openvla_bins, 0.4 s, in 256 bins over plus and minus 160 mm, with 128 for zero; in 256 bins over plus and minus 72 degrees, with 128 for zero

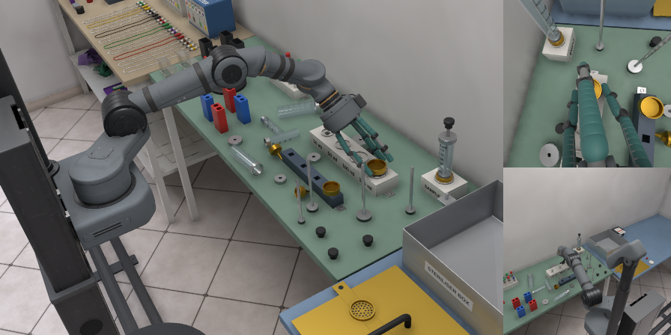R 345 -15 1580, 63 77 5, -32 32 -89, 63. Base. Camera 1069, -13 -79 -60

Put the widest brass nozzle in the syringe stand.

128 128 128 128 128 128 156 128 128 128
